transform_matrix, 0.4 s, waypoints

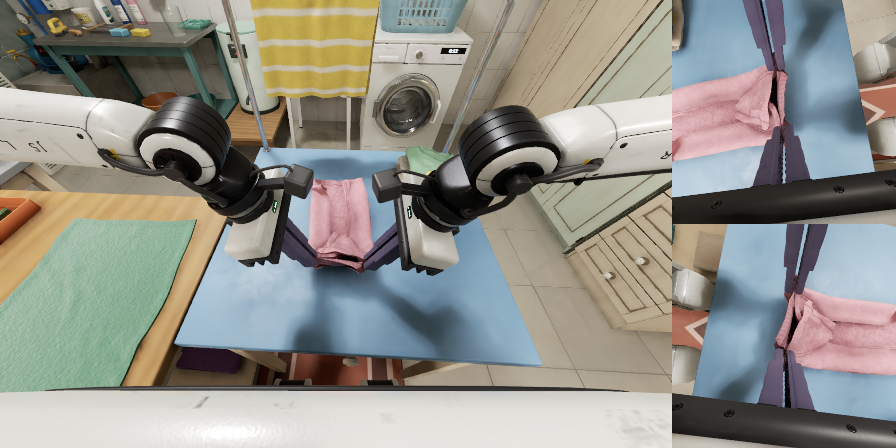R 342 -66 866, 9 33 -94, 100 -5 8, 4. L 348 50 868, 6 -33 -94, -100 4 -8, 5. Base. Head 0 52. Camera 145 0 1229, 61 0 -79, 0 -100 0
right matrix: 0.021 0.996 0.090 0.342 0.944 -0.049 0.325 -0.066 0.328 0.078 -0.941 0.866; gripper: 0.004
left matrix: -0.060 -0.996 0.064 0.348 -0.943 0.036 -0.332 0.050 0.328 -0.080 -0.941 0.868; gripper: 0.005
base: 0.000 0.000 0.000
head: 0.001 0.909

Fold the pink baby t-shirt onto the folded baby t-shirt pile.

right matrix: 0.020 0.993 0.118 0.374 0.944 -0.057 0.324 -0.065 0.328 0.105 -0.939 0.900; gripper: 0.006
left matrix: -0.062 -0.994 0.090 0.378 -0.943 0.029 -0.331 0.050 0.327 -0.105 -0.939 0.901; gripper: 0.007
